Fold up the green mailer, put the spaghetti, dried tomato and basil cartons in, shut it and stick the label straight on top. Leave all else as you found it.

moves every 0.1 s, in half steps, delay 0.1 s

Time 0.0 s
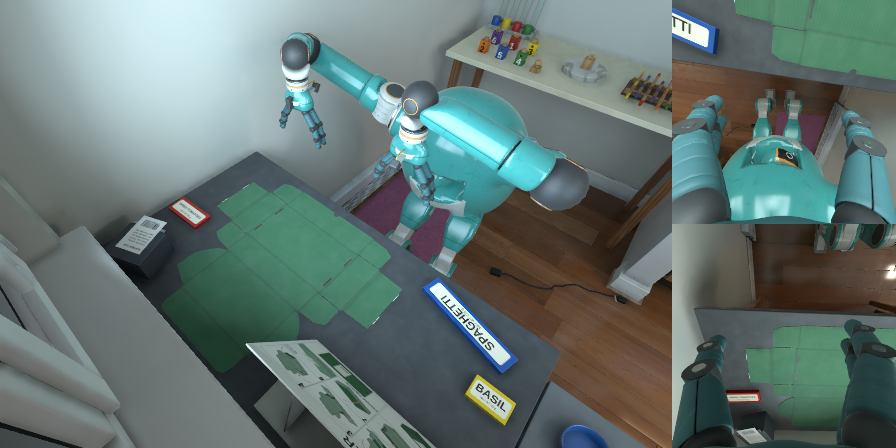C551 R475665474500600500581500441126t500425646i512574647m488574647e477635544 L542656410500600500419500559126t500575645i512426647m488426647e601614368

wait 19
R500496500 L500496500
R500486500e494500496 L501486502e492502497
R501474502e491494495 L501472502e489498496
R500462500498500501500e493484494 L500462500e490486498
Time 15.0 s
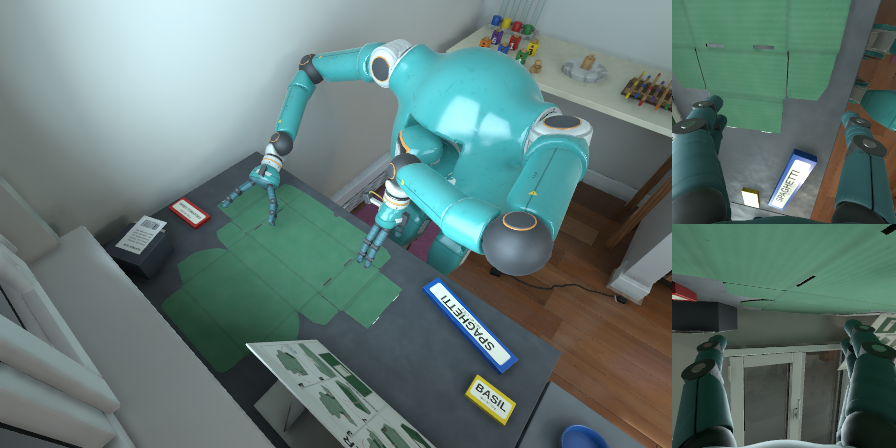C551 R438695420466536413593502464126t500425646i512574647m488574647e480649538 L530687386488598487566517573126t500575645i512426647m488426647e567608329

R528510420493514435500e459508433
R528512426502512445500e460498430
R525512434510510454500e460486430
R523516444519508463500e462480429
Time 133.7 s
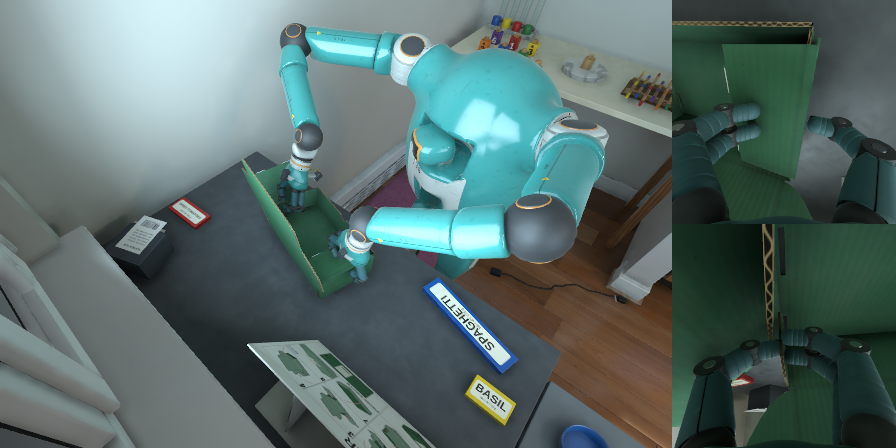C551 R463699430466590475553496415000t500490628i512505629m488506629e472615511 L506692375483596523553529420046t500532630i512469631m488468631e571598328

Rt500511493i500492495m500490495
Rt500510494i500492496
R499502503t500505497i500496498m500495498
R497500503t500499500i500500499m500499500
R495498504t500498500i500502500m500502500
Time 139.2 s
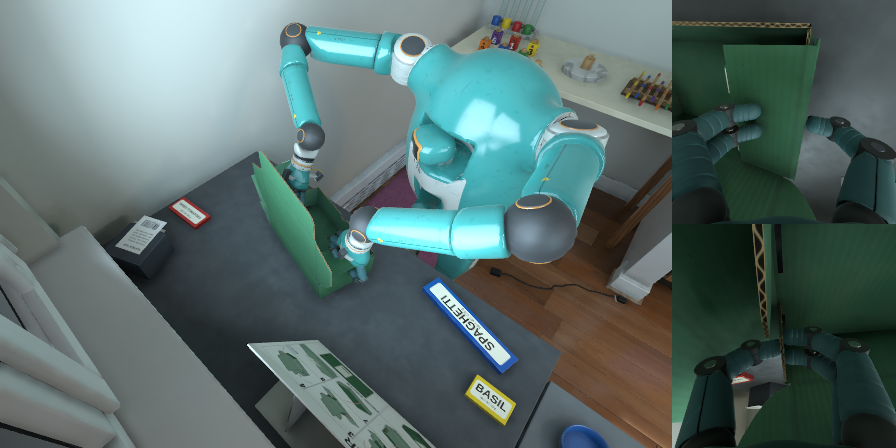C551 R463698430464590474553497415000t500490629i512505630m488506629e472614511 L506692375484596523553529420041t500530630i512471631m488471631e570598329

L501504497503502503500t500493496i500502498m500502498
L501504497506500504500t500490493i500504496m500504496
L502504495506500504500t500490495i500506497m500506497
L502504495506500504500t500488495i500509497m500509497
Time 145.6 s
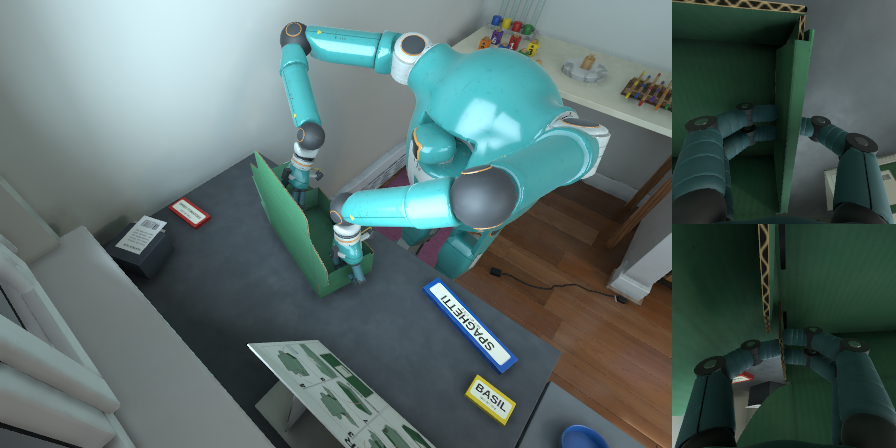C551 R463698430464590474553496415000t500490629i512505630m488505630e472614511 L509700372504600491554491416007t500512628i512488629m488488629e555598343

hold
Lt500490495i500509497m500509497
hold
L501504502
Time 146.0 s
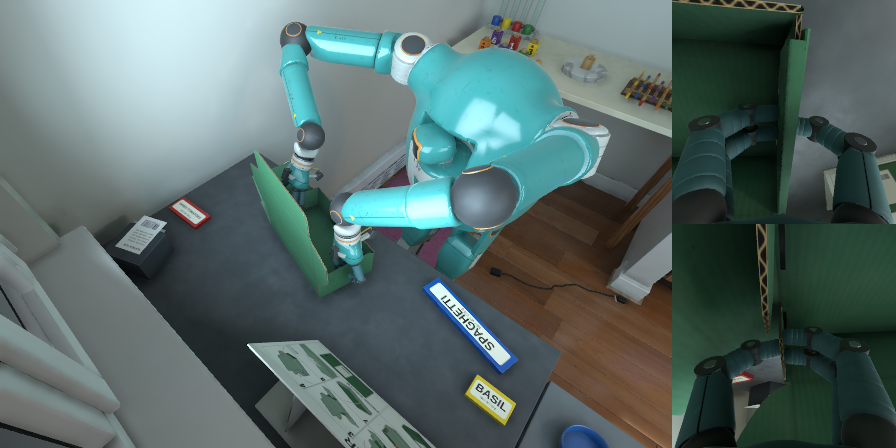C551 R463698430464590474553496415000t500490629i512505630m488505630e472614511 L509700371504600491554491416004t500511628i512489630m488489630e555598343

L501506502i500510495m500510495
L501508502
L499510503
L498510501
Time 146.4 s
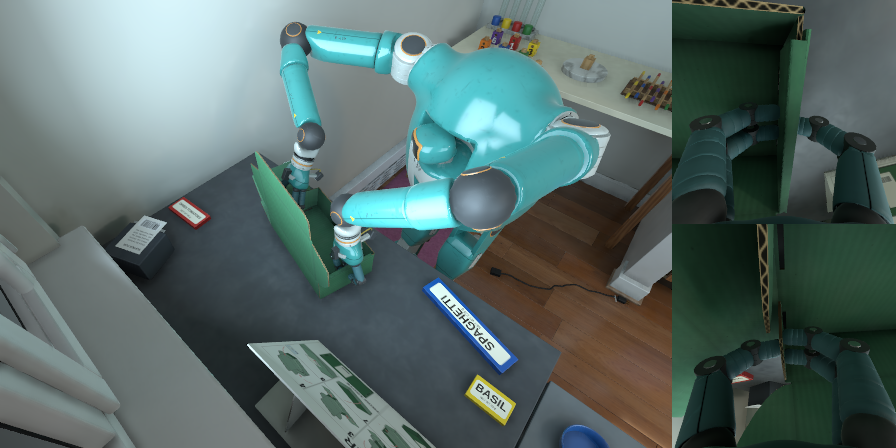C551 R463698430464590474553496415000t500490629i512505630m488506630e472614511 L509701372504600492554491416004t500511628i512489630m488489630e555598343

L498510501
Rt500510494i500487490 L500510500
L500514500
L499518498
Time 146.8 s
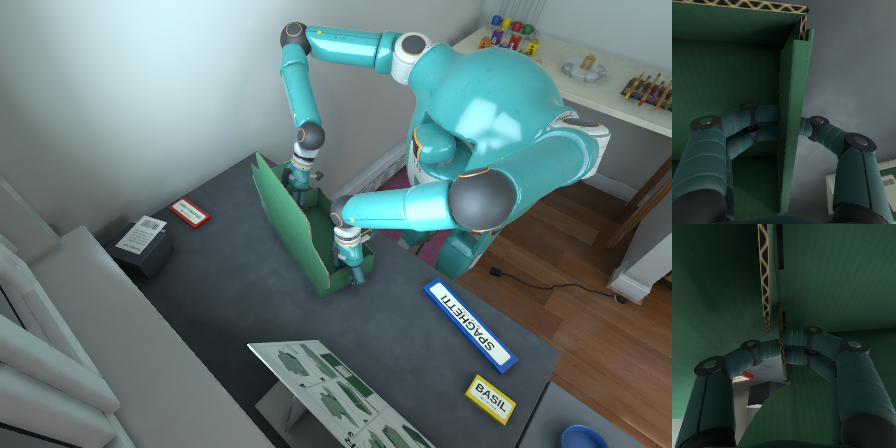C551 R463698430464589474553497415000t500490629i512505630m488506630e472614511 L509702372504600492554491416004t500512628i512490630m488490629e555599344

L501520497
L501524497e492508508
L501526497e491510509
hold
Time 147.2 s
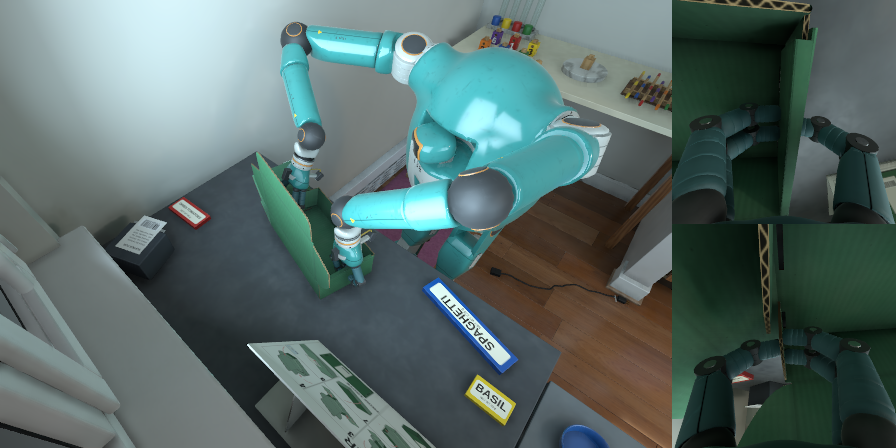C551 R463698430464589474553497415000t500490629i512505630m488506630e473614511 L509703372503600492554491416005t500512627i512490628m488490628e555599344

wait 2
L503520497
L503524497
L503528497
L503528497
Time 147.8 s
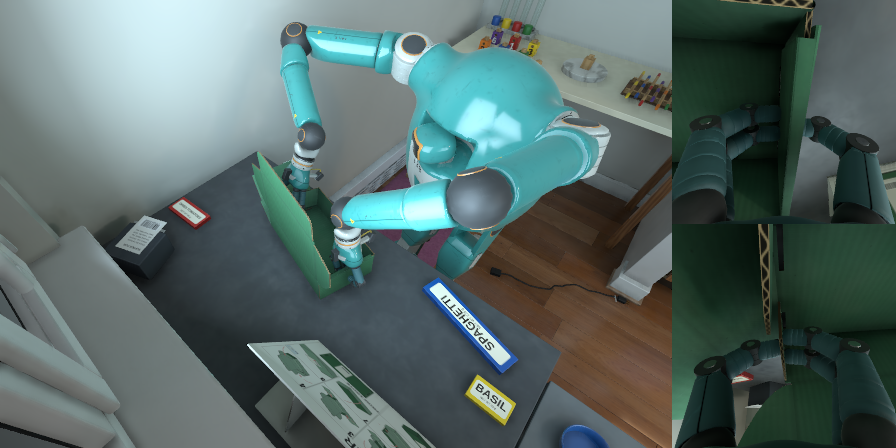C551 R463698430464589474553497415000t500490629i512505630m488505630e472614511 L509704372503600492554491416005t500512627i512490628m488490628e554600344

L503526497
L503528497
L503528497
L505526496
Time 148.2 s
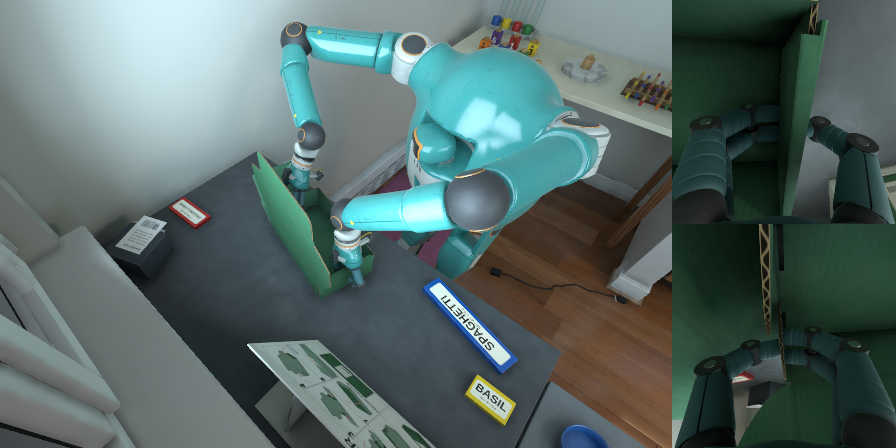C551 R463698430464589474553497415000t500490629i512505630m488505630e472614511 L508705372503600491554491416005t500512627i512490628m488490628e554601344

L505528496
hold
hold
hold
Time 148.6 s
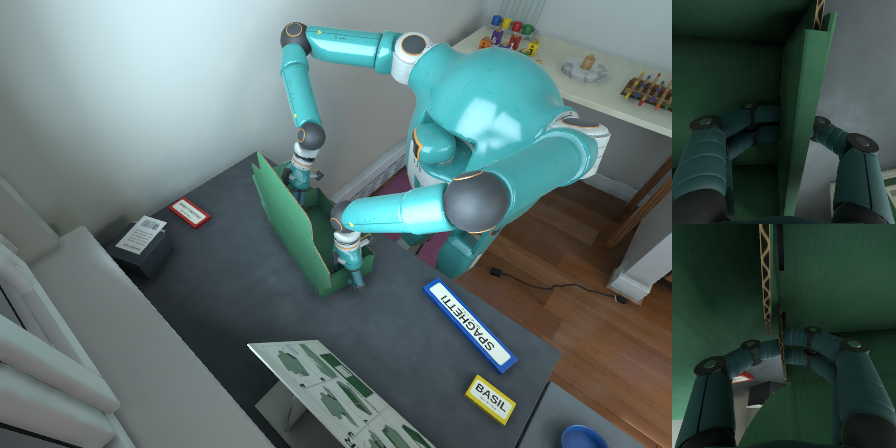C551 R463698430464589474553497415000t500490629i512505630m488506630e472614511 L508707372503600491554491416005t500512627i512490628m488490628e554602344

L505512496498500496500t500494498i500505499m500504499
L505506496t500500499i500501500m500501500
L505506496t500502500i500499500m500499500
L504504498t500503500i500498500m500498500
L502500499t500504501i500496500m500496500
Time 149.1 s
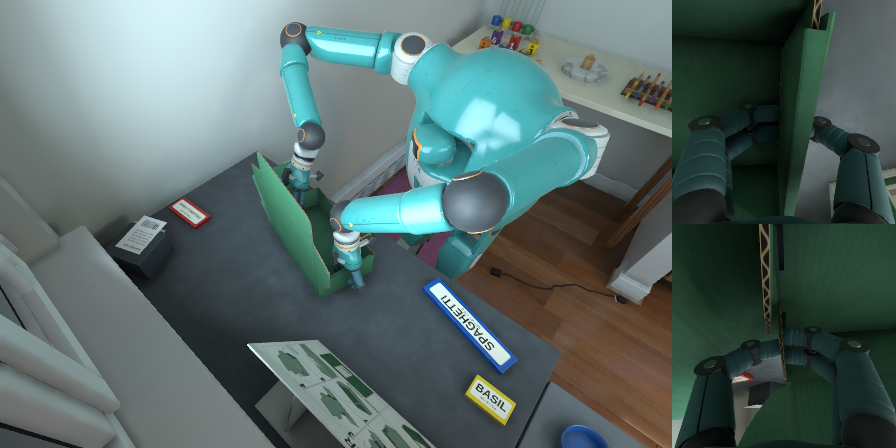C551 R463698430464590474553497415000t500490629i512505630m488506630e472614511 L509706372504600491554490416007t500513626i512489629m488489629e554602344

L500494500t500508501i500490500m500491500
L500478500t500508502i500488501m500488501
L501462502t500506502i500492501m500492501
L501456502503502501500i500496501m500496501
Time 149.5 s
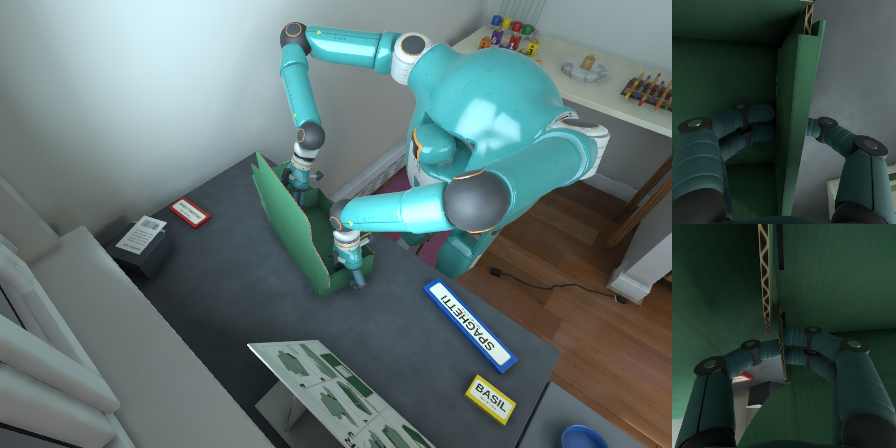C551 R463698430464590474553497415000t500490629i512505630m488505630e472614511 L509704371505599491554490416022t500520628i512481629m488481629e554600344

L499458498508502503500t500502501i500499501m500499501
L501464497517500510500e537478466
L503468497527500516500e552484450
L504470494530500519500
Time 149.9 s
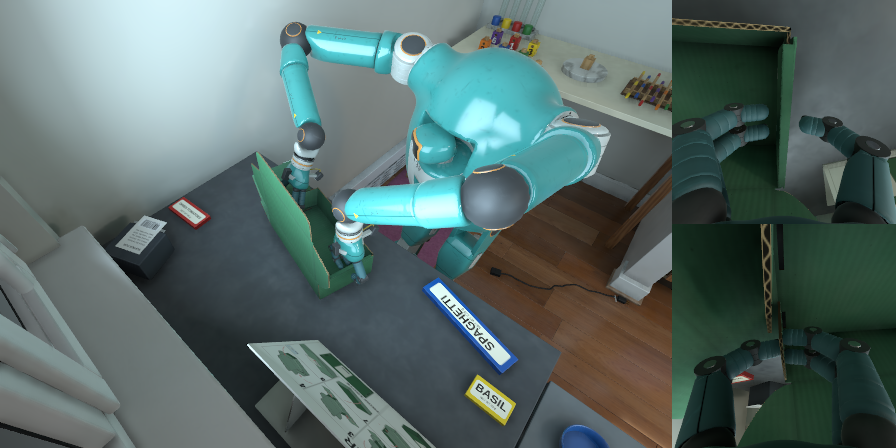C551 R463698430464590474553497415000t500490629i512505630m488505630e473614511 L509695372501600497553497415029t500524629i512477630m488477630e559595340

L506474493530500517500
L507484486520500511500
L511500480
L512508482
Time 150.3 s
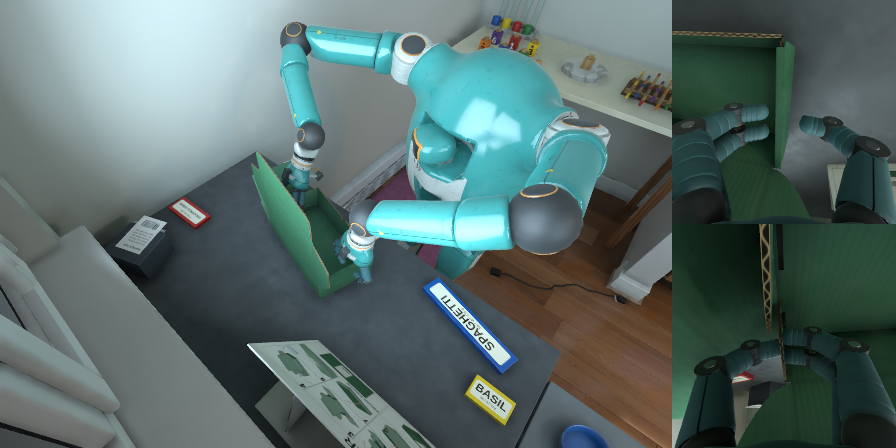C551 R463698430464590474553497415000t500490629i512505630m488505630e472614511 L510689370489598516552520417030t500524629i512477631m488477630e572594329

L508512488
L502512495
L500512500
L500512500
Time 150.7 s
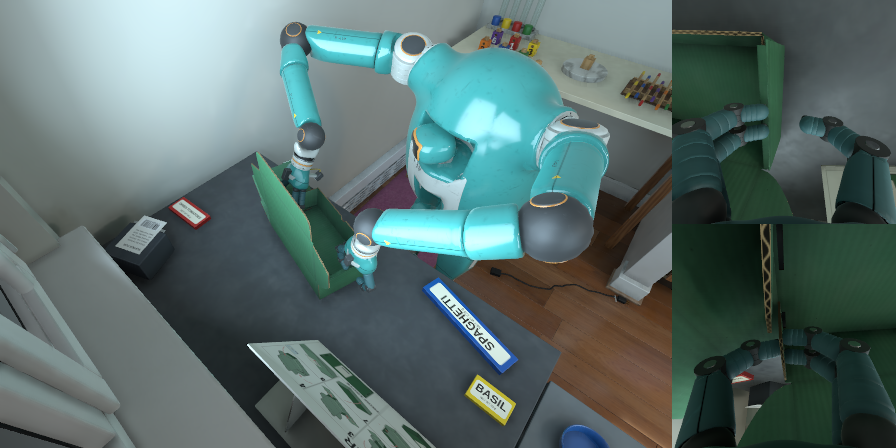C551 R463698430464590474553497415000t500490629i512505630m488505630e472614511 L512691367489598517552520417030t500524629i512477631m488477630e574596327

L500512500
L502512499
L502512499m500499501
Li500499502m500499502
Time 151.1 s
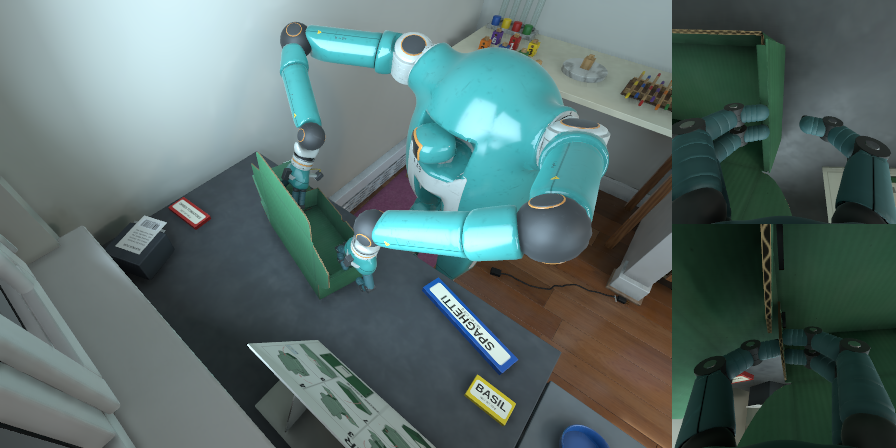C551 R463698430464589474553497415000t500490629i512505630m488505630e472614511 L511692367488598517552521417029t500524629i512478629m488478629e574596327

hold
R500500500500500500500 Lm500498503
Li500499503
Li500498503
hold
Rt500509495i500489492m500493497 Li500498503
Rt500504498i500495497m500497499 Lm500497503
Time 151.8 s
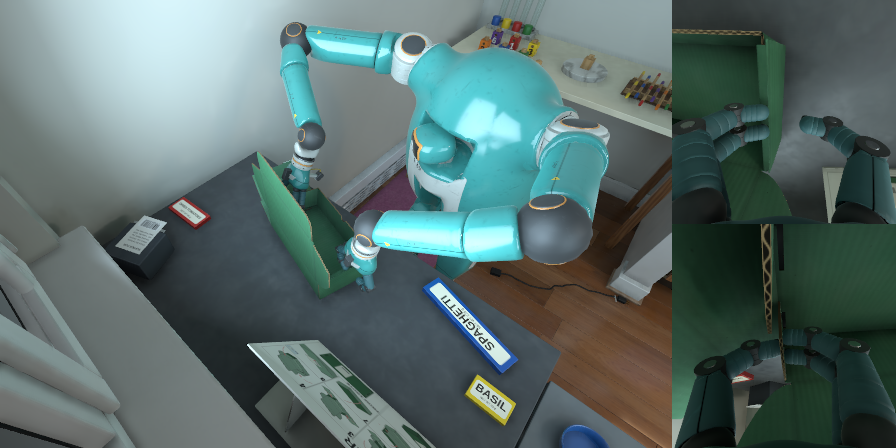C551 R463698430464589474553497415000t500490629i512505630m488505630e472614511 L511692367488598517552521417029t500524629i512477630m488478630e574597327

R498502501t500499500i500501500m500501500
Rt500498500i500502500m500502500 Li500498503m500497503
Rt500497500i500503500m500503500 Li500498503
Rt500496500i500504500m500504500 Lm500497503
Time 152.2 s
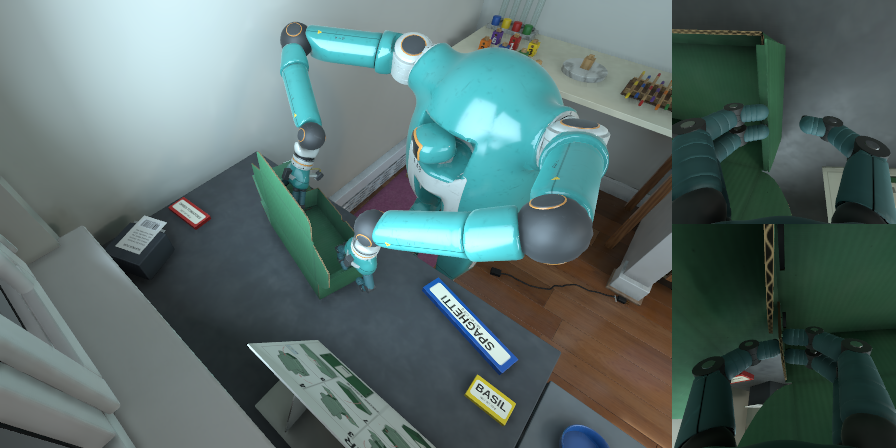C551 R463698430464589474553497415002t500488629i512506630m488507630e473614511 L511692367488598517552521417030t500524629i512477630m488477630e574596327

R499502498t500489500i500512500m500512500
Rt500483500i500515500m500518500 Li500498503
Rt500483501i500519500 Lm500497503
Rt500489501i500515500m500514500
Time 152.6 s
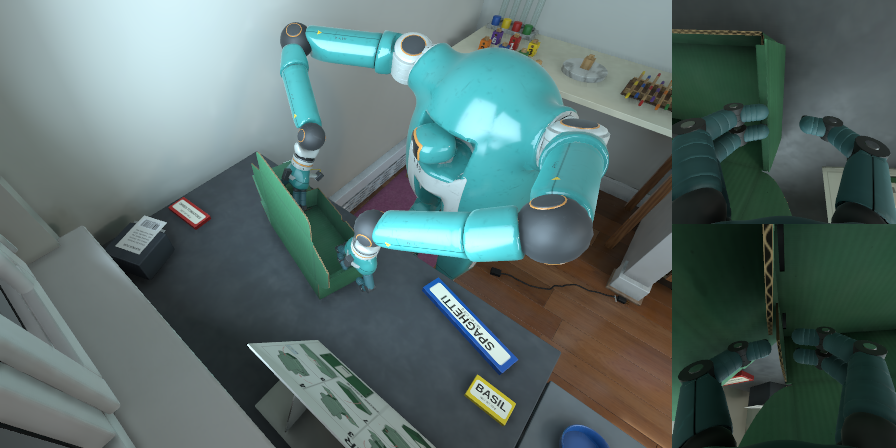C551 R463698430464590474553497415027t500475630i512518630m488520630e472614511 L511692367488598517552521417030t500524629i512477630m488477630e574596327

Li500498503
hold
hold
hold
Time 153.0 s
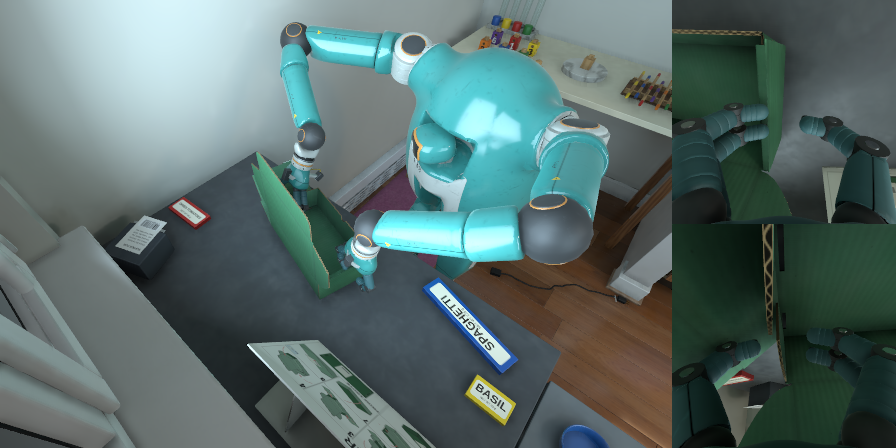C551 R463698430464589474553497415046t500468630i512530630m488530630e472614511 L511691367488598517552521417030t500524629i512477630m488477631e574596327

Rt500500499
R500500500
R500498500
R503484503
R510466507
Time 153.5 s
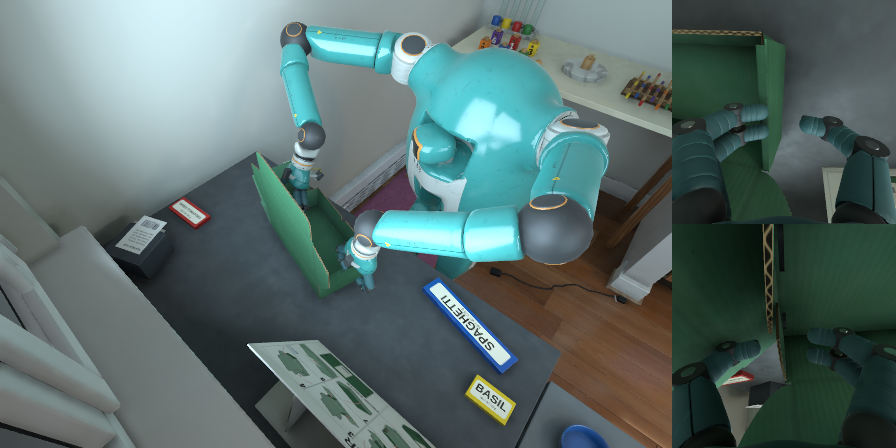C551 R463698430464590474553497415046t500468629i512531630m488531630e473614511 L511691367488598517552521417030t500524629i512477630m488477631e574596327

R508454514501500497500
R502450523503500492500 Li500498503
R488446542506500484500 Lm500497503
R477440563507498475500
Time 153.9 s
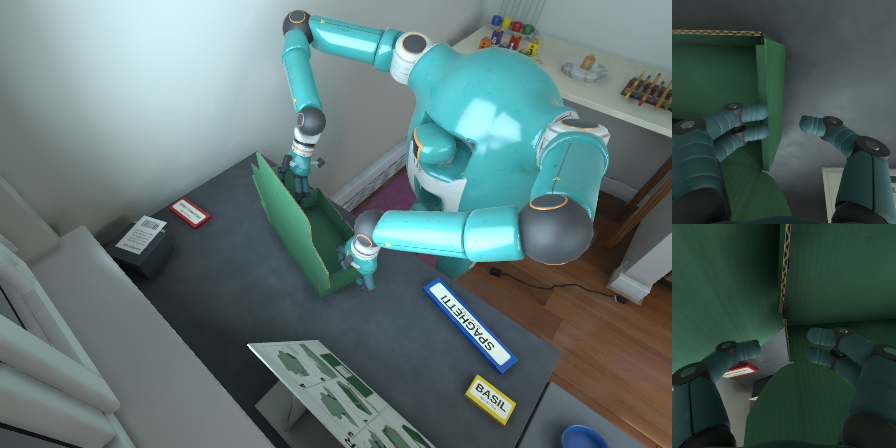C551 R465688434467591475553496415046t500468629i512531630m488531630e474608516 L511691367488598517552521417030t500524629i512477631m488477631e574596327

R470440575509498470500
R465446579508498468500
R462462582508496468500
R458478587507496471500
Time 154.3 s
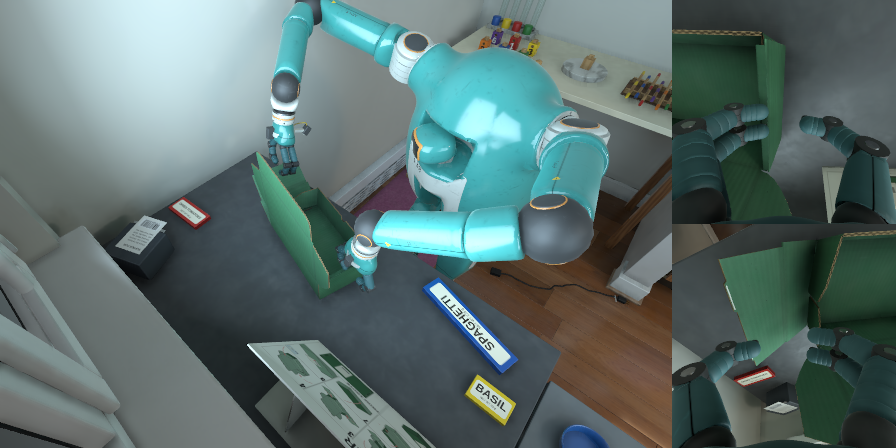C551 R459675451488597480552489415046t500468629i512531630m488531630e482598530 L511691367488598517552521417030t500524629i512477631m488477631e574596327

R453496591507498477500
R453506591507498482500
R456514583504498485500
R463522569503498488500
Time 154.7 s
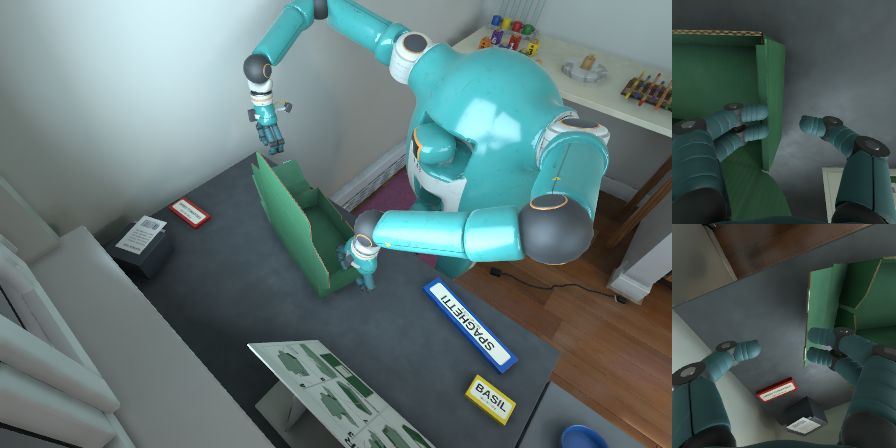C551 R450675470504599484551484416046t500468629i512531630m488531630e488597538 L511691367488598517552521417030t500524629i512477631m488477631e574596327

R475538546
R487554521e493506494
R495564504
R498568496 Lm500496502
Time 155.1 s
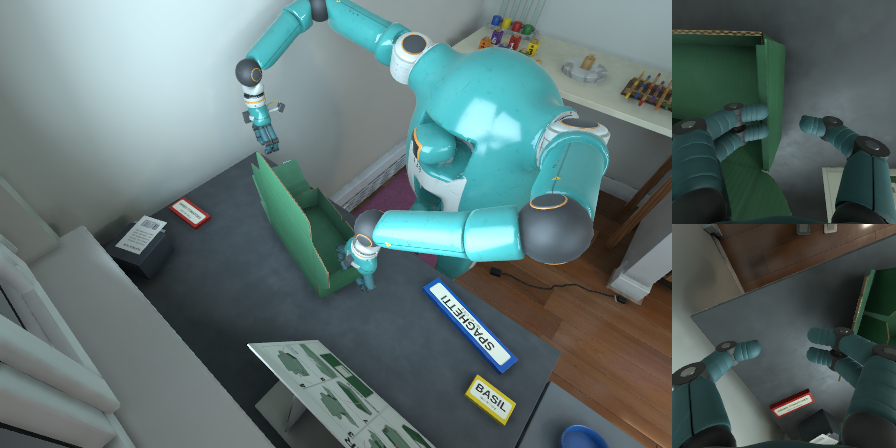C551 R445683479508598484551482416046t500468629i512531630m488531630e488599538 L511691367488598517552521417030t500524629i512477631m488477631e574596327

R502574495
R502570495
R501546497
R499518498
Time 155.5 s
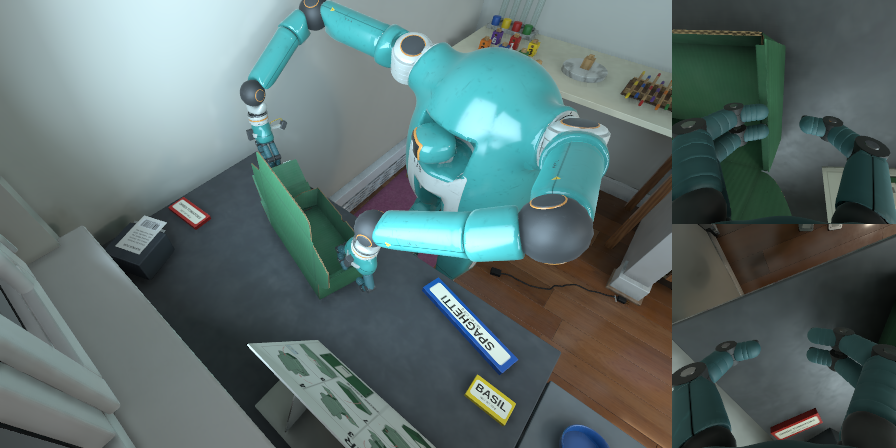C551 R446698478508598485551483416046t500468629i512531630m488531630e484604535 L511691367488598517552521417030t500524629i512477631m488477631e574596327

hold
Li500498502
R500500500
hold
R505502491
R517504469
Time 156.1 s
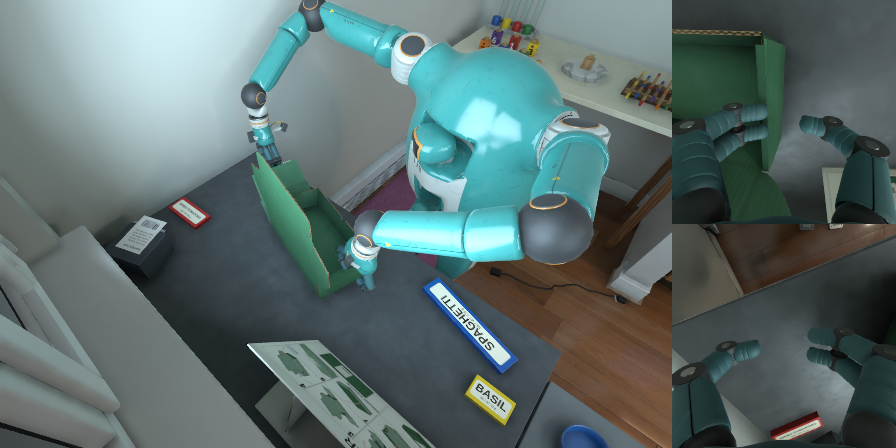C551 R446699478508599485551483416046t500468629i512531630m488531630e484605535 L511692367488598517552521417030t500524629i512477630m488477630e574596327

R526498451502500499500
R530480449
R527466453
R527462453e494486487 Li500499503m500497503
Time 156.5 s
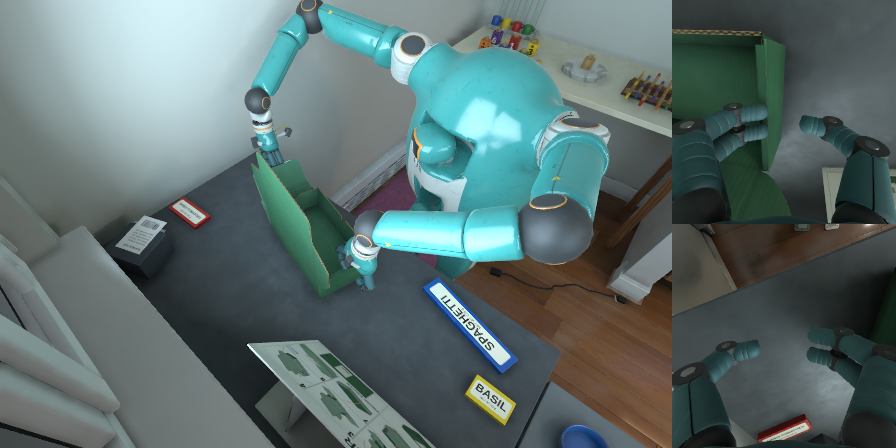C551 R451697470508599486551483416046t500468629i512531630m488531630e482605532 L511692367488598517552521417030t500524629i512477630m488477630e574596327

R530466449499500498500e493484484
R530470449497500497500
R529470448497500497500
R531472447494500496500
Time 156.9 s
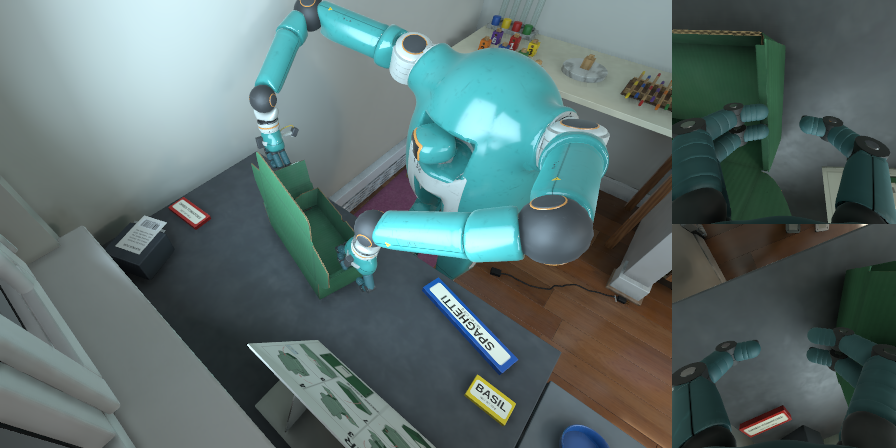C551 R457690459509598484551482416046t500468629i512531630m488531630e481602529 L511691367488598517552521417030t500524629i512477631m488477631e574596327

R531472447494500496500
R531474447493500494500
R529480448493500494500
R530494449491500495500
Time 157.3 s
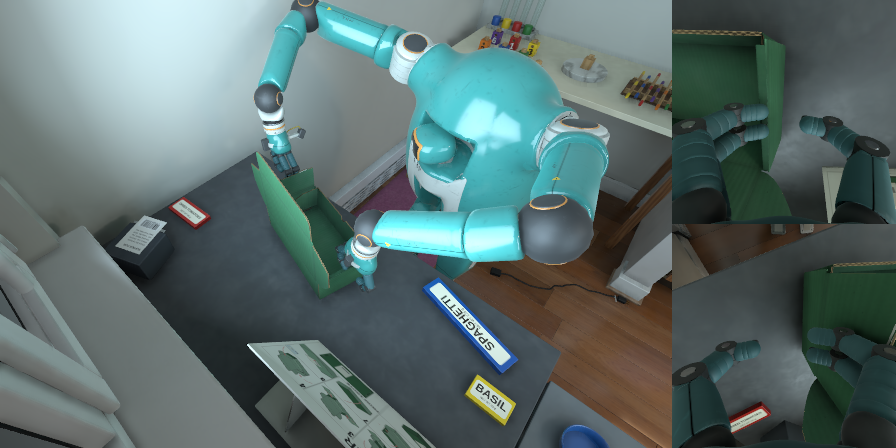C551 R464684448511597480550477417046t500468629i512531630m488531630e479602525 L511691367488598517552521417030t500524629i512477631m488477631e574596327

R530510449490500493500
R530524449490500493500e486514473
R527534453494500496500i500501501m500501501e485514465
R521548464503500503500e482516455
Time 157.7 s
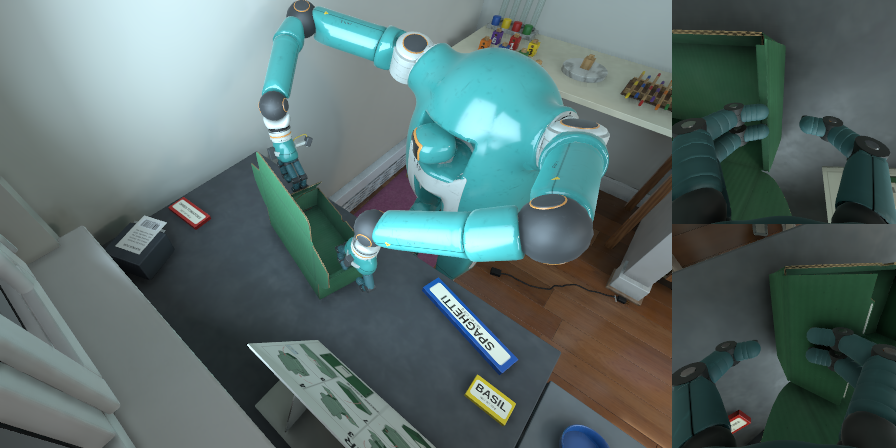C551 R470685437516595474549470418045t500468629i512530630m488530630e476604520 L511691367488598517552521417030t500524629i512477631m488477631e574596327

R514548476510500507500i500502501m500502501 Li500498502
R506530489509500505500
hold
Ri500502501m500502501
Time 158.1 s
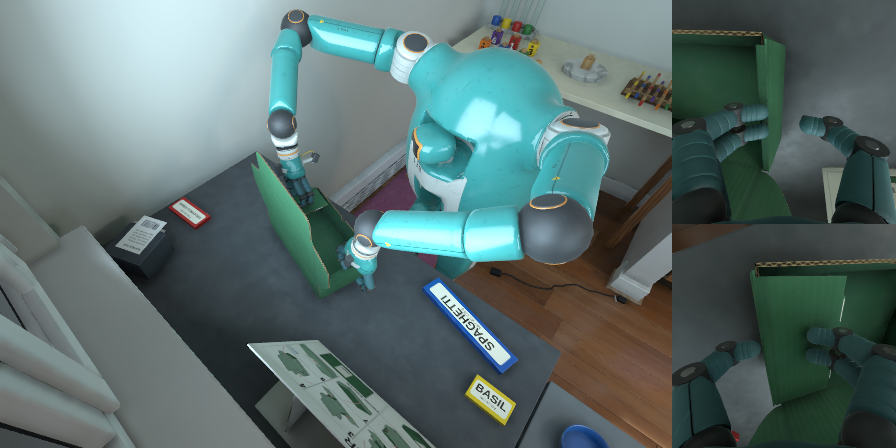C551 R474693431513596477550474417046t500468629i512530630m488530630e473607512 L511691367488598517552521417030t500524629i512477631m488477631e574596327

hold
R497502499500500500500t500505500i500494500m500494500
R498502501497500499500t500511500i500488500m500488500
R496502502497500497500t500503500i500499500m500499500 Lm500497502
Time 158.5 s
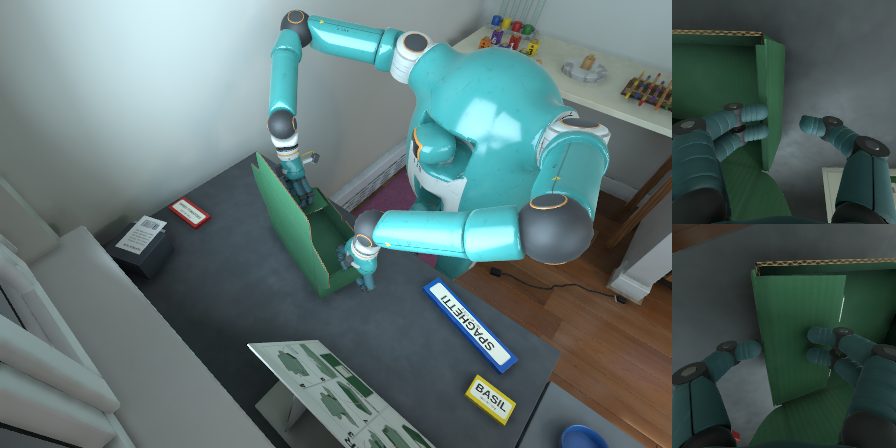C551 R474693431513596477550474417043t500470629i512529631m488529631e473607512 L511691367488598517552521417030t500524630i512477631m488477631e574596327

R495502504497500497500t500505498i500498498m500498498
R495502504497500497500t500509496i500496497m500496497
R496504506494500496500t500514494i500489496m500489496
R494506507494500496500m500490497
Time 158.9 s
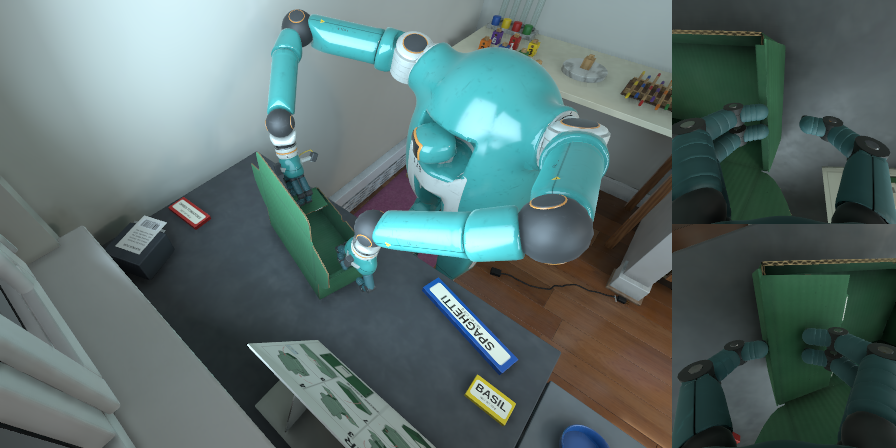C551 R473693432515595474549470418031t500477628i512524629m488524629e474607514 L511692367488598517552521417030t500524630i512477630m488477630e574596327

R495506504494500496500t500511495i500492498m500492498
R498508501t500509497i500494500m500494500
R498510501500500500500i500495500m500495500
R500514500503500503500
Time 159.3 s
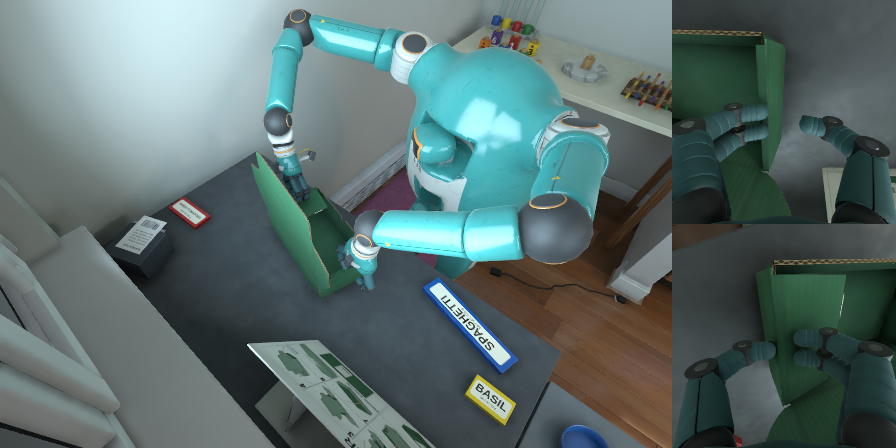C551 R472693434517594471548466419016t500484626i512517627m488517627e475608517 L511692367488598517552521417030t500524630i512477630m488477630e574596327

R501518497509500505500t500505499i500496500m500496500 L500514500499500498500
R501520497511500506500t500501502i500498501m500498501
R501524497511500506500t500499503i500500502m500500502
R501528497513500505500t500498504i500501503m500501503
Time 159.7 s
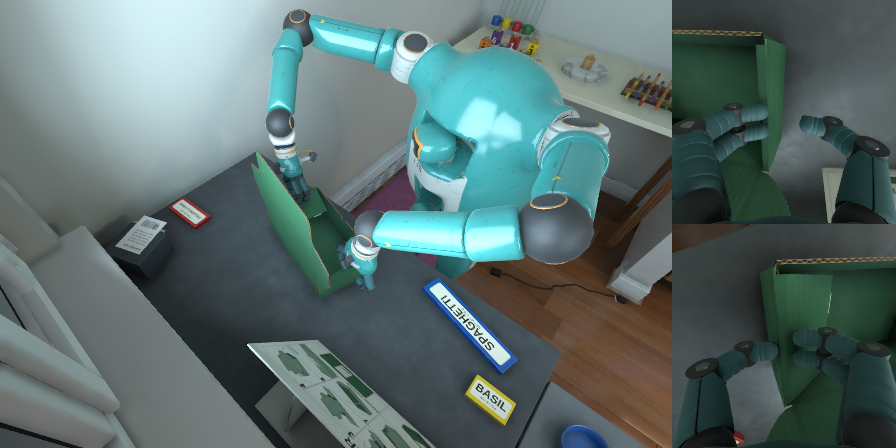C551 R472694434513596475549472418014t500485626i512516627m488516627e474608515 L511692367488598518552521417030t500524630i512477630m488477630e574597327

R501530497514500507500t500499502i500502503m500502503 Li500499503
R500526500514498507500t500499501 Lm500496503
R498518501514498507500i500501501m500500501
R498516501515500509500t500499501m500500501
